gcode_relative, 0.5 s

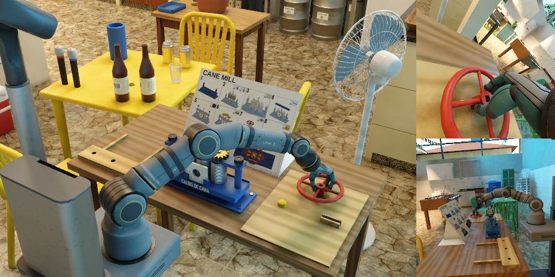R 598 -358 27, 0 0 -100, 70 -71 0, 23, tips 13 21 104, 18 56 105, 3 57 105. Base. Camera -652 -720 985, 72 46 -52, 53 -85 0

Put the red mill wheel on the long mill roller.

G91 G1 X-11.7 Y24.9 Z59.3 A-0.1 B-0.2 C6.6 S8.1
